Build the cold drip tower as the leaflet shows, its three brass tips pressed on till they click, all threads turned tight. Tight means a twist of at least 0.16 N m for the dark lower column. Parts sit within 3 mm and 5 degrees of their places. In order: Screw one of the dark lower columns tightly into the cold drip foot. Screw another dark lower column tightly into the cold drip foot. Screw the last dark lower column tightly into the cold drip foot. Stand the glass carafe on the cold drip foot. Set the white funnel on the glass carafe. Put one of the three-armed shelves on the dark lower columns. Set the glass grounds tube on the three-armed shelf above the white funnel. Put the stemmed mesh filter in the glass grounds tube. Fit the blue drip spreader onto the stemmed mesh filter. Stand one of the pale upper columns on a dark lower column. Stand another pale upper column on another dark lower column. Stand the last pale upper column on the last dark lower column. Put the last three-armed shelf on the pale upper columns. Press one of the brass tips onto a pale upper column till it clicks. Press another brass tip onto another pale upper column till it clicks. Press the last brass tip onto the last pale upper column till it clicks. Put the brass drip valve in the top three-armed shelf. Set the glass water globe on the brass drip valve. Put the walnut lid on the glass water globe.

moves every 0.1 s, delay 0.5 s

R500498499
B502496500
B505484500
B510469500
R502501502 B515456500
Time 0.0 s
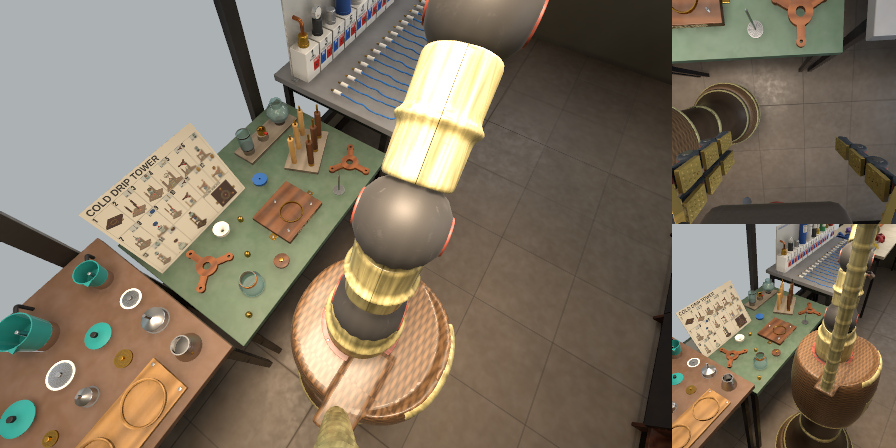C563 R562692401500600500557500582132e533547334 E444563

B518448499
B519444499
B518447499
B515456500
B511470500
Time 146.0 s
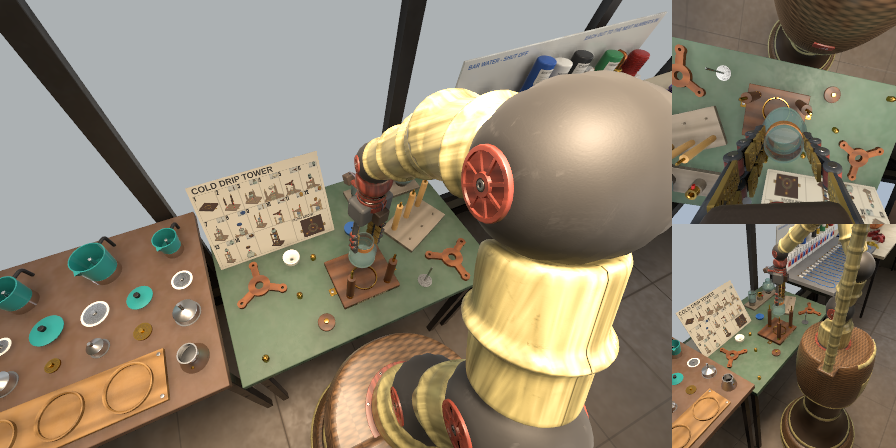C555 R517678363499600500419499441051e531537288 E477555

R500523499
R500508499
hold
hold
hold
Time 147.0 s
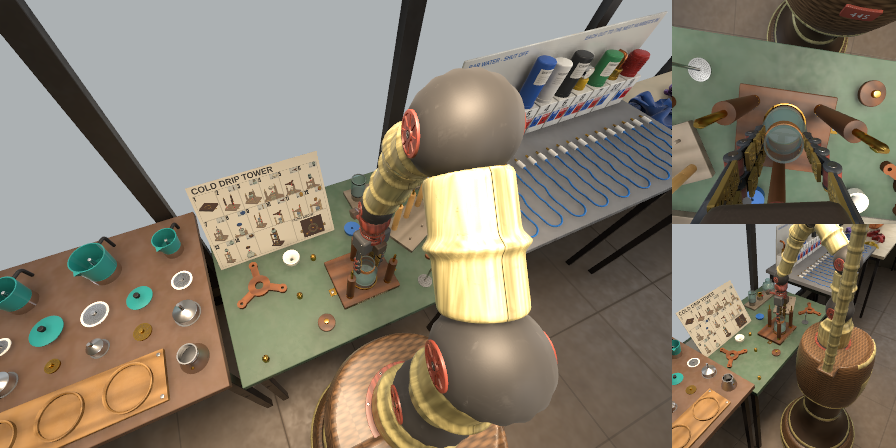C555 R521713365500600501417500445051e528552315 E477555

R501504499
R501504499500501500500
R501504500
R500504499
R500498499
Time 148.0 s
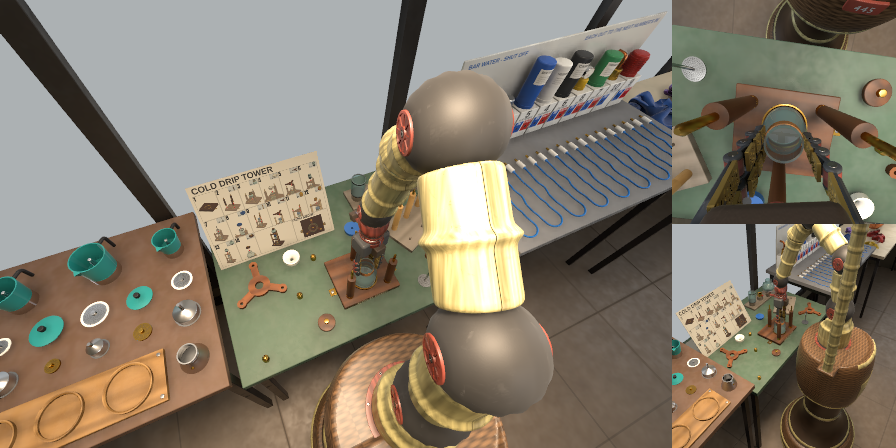C555 R521716365500600500416500445051e528554319 E477555

R501498499500500500515
R500499500
hold
hold
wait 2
R501498499
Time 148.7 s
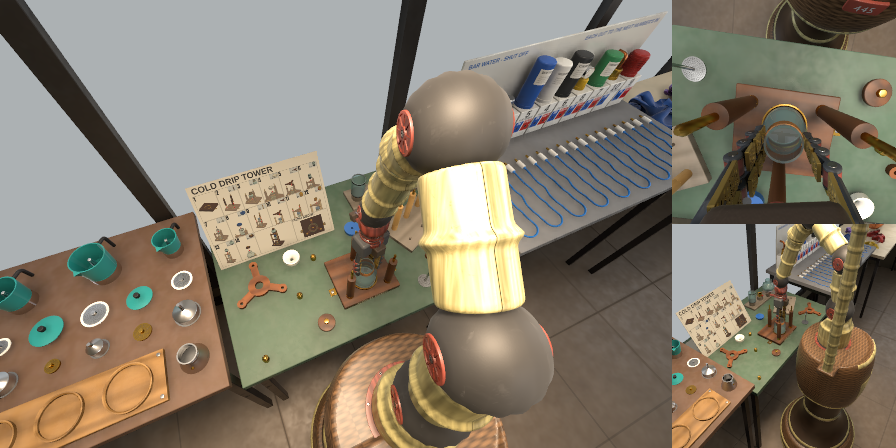C555 R521716365500600500416500445051e528554318 E477555

hold
hold
hold
R500485499500500500508
R500470499
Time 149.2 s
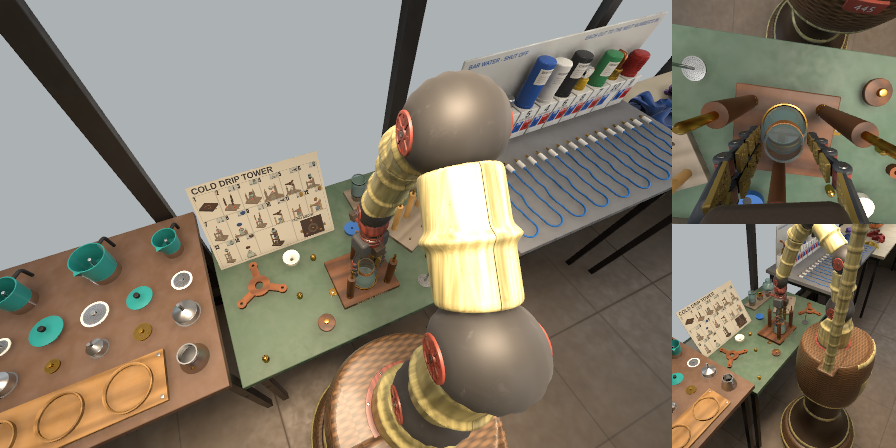C555 R521717365500600500416500445066e528554318 E477555

R500453500500499500500
R498445500500496500500
R490442503500487500500
R481447506500475500500
R469464510499460500500
R460482513499449500500
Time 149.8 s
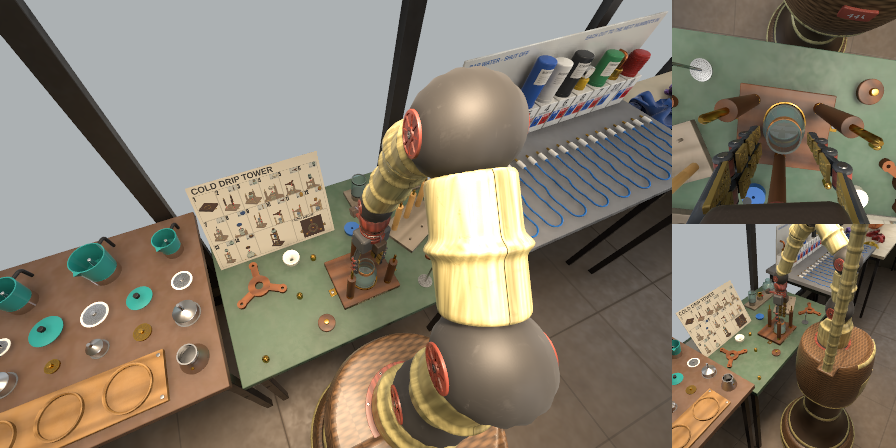C555 R521709365500600500416500445066e529551314 E477555

R456501513499443500500
R456512513499442501500
R456521512499442501500
R456527513500442501500
R456533513500443501500
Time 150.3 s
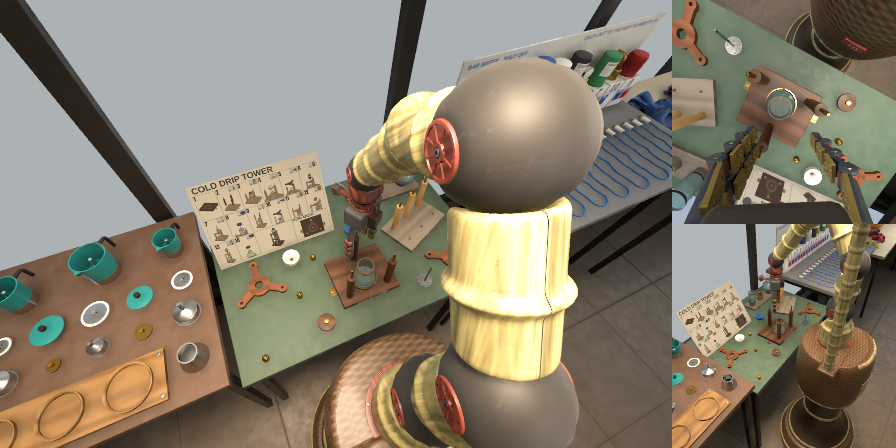C555 R512685369500600501446501416074e528540298 E477555

R457537512500443501500
R458539512500444501500
R459541512501445502500
R460542512501447502500
R463543511500450502500
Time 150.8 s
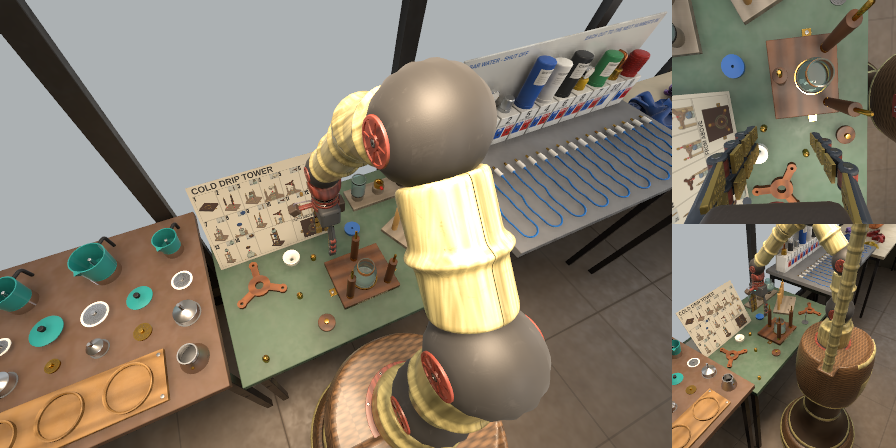C555 R489694376501600500542500409074e518546309 E477555

R469540509500458501500
R477534506501469501500
R488520503501482501500
hold
R501499500
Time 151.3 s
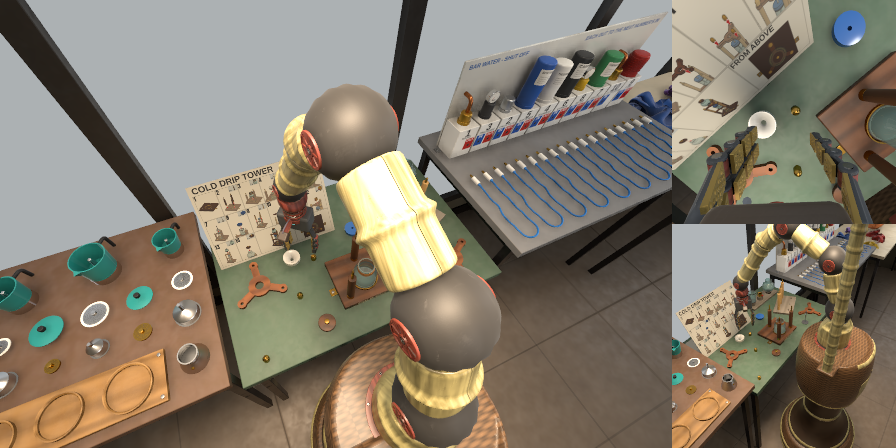C555 R469715382501600500598499481074e503561325 E477555

hold
hold
R499509499
R499518498
R500523497
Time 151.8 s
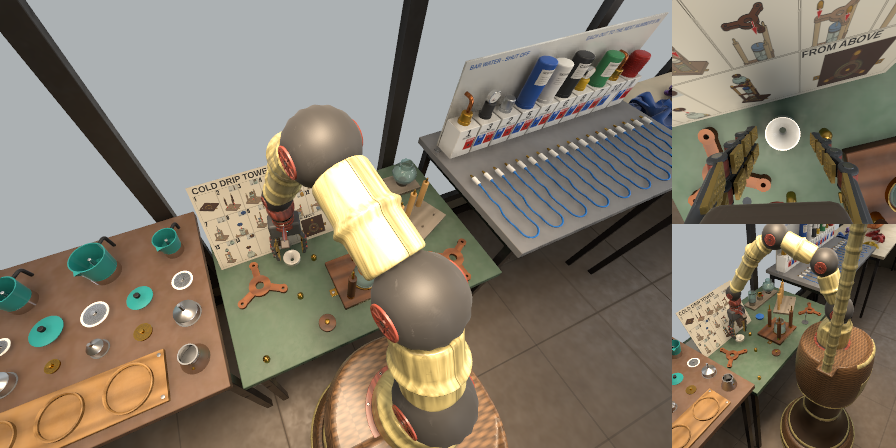C555 R461726384500600500598500519074e494572332 E477555

R500519499
R501511499
hold
hold
hold
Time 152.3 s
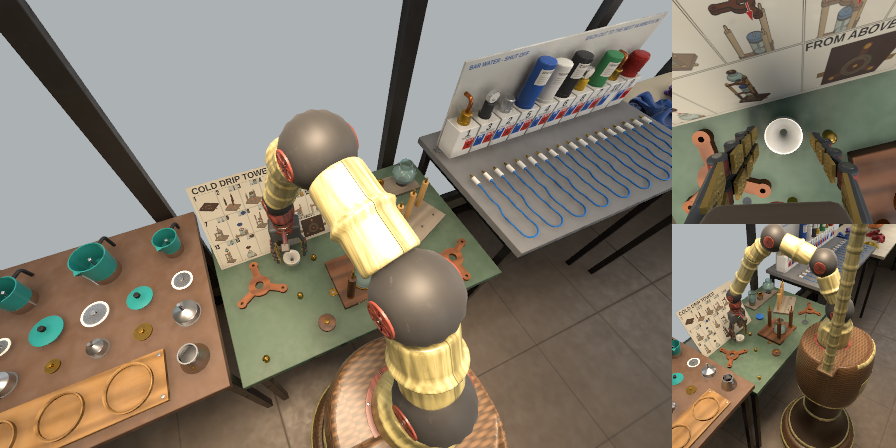C555 R460731384500600500598500519074e493575334 E477555

hold
hold
R501499499500500501478
hold
hold
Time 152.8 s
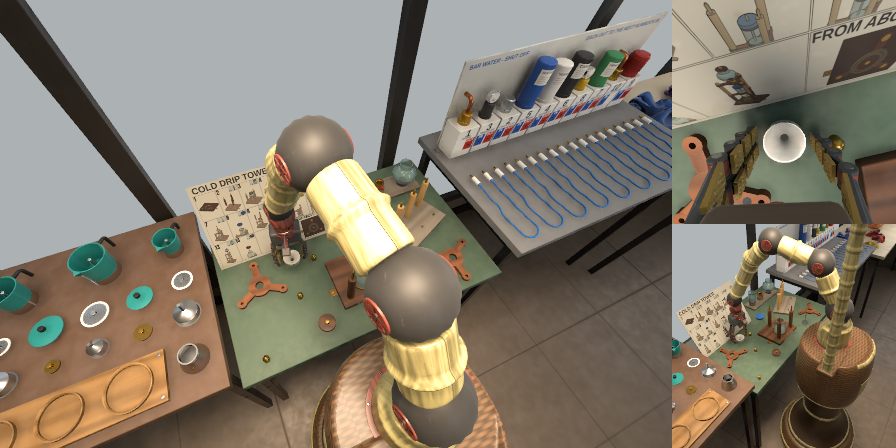C555 R460736384500600500598500519074e491579335 E477555

hold
hold
hold
hold
hold
R501498500500500500494
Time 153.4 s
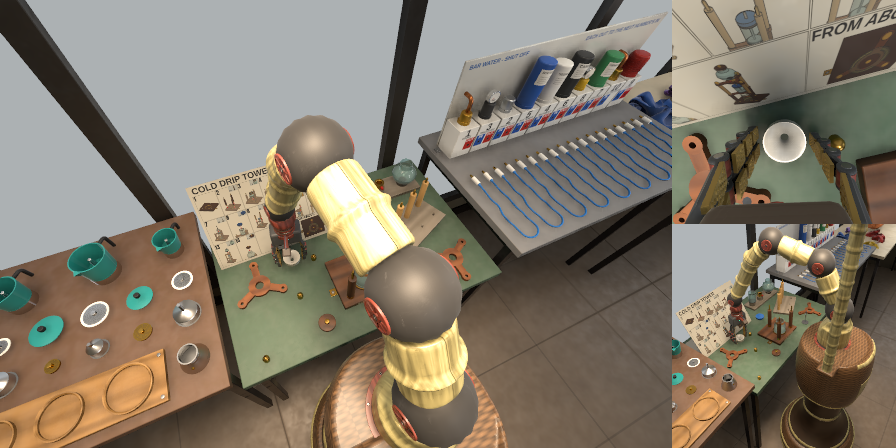C555 R460736384499600500598501519068e491579335 E477555

hold
hold
hold
hold
hold
hold
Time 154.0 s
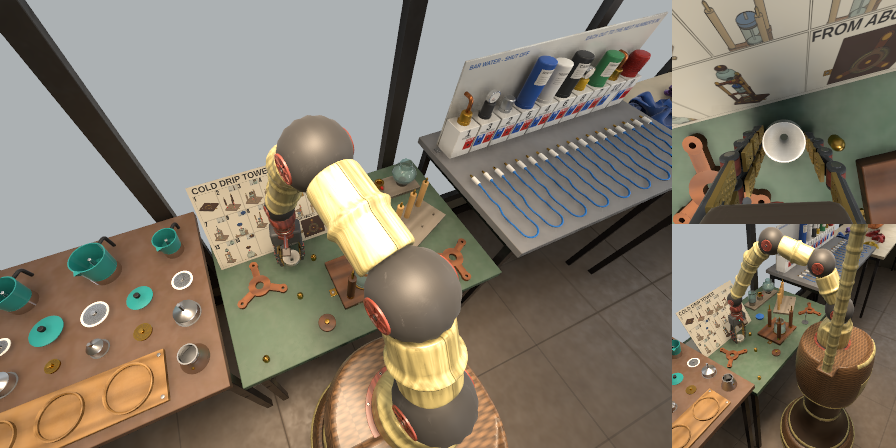C555 R460736384499600500598501519056e491579335 E477555

hold
hold
R502498499
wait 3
R505488498
R512477497
R523468493
R535467489
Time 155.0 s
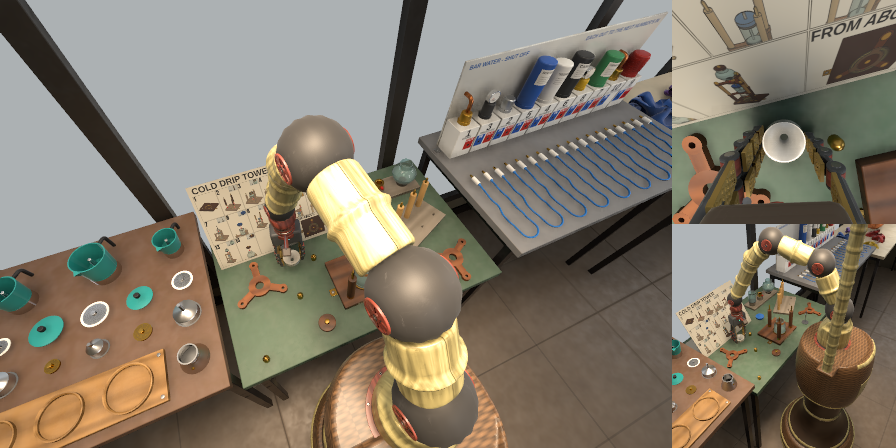C555 R460736384499600500598501519056e492579335 E477555

R542468487
R544470487
R545472487
R545474486
R547475485
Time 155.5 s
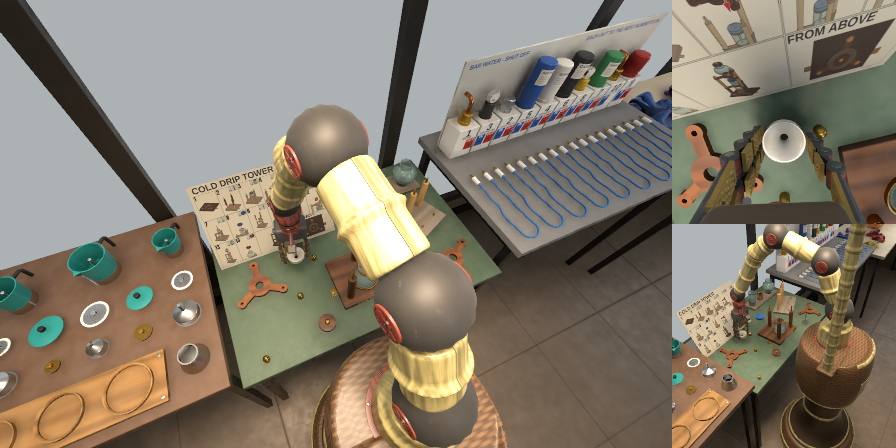C555 R466727382499600500598501519056e496572332 E477555

R548477485
R549478485
R549480485
R550484485
R549490486
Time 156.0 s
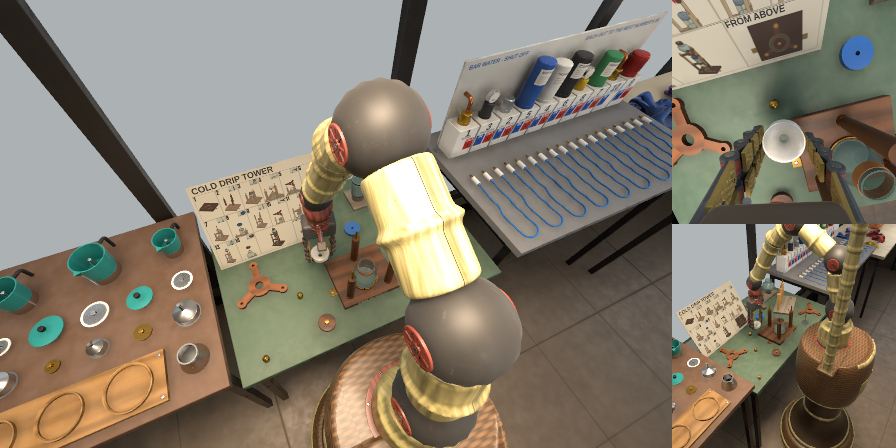C555 R488713375499600501598501519056e510558322 E477555

R540501488
R528510491
R515510495
R505504499
hold
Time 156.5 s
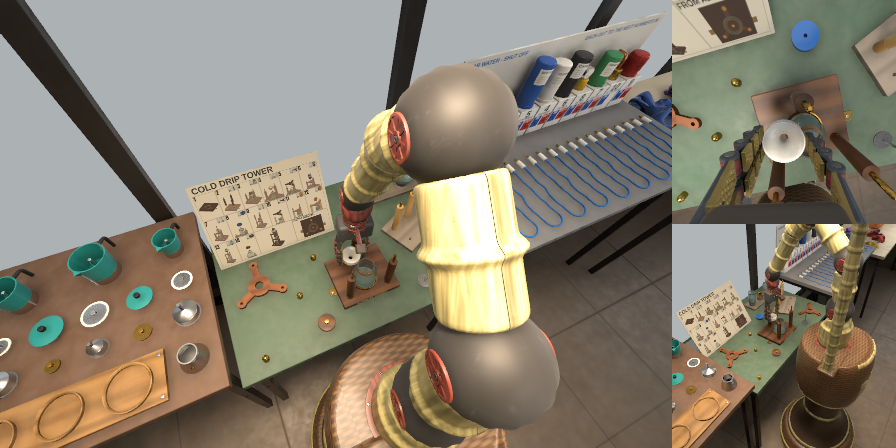C555 R512704368499600501598501519056e524549312 E477555

hold
hold
hold
R501499499
R501501499
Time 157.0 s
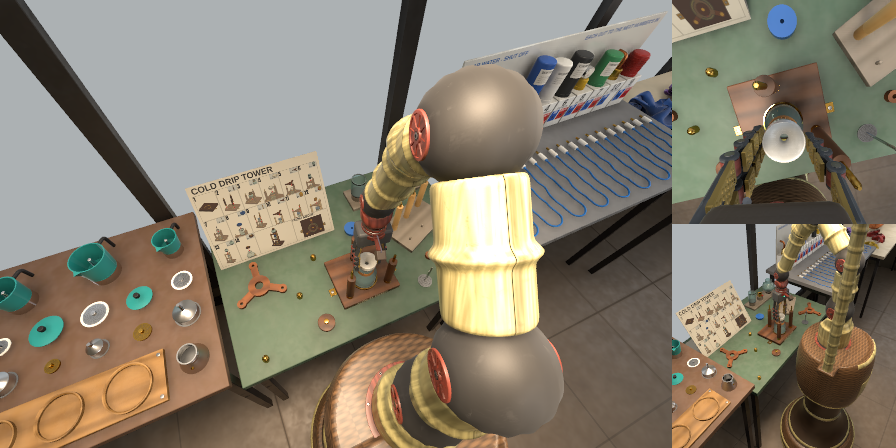C555 R521707365500600500598500519056e529549311 E477555

R500503499
R500503499
R500503499
R500503499
R500504499
R500504499
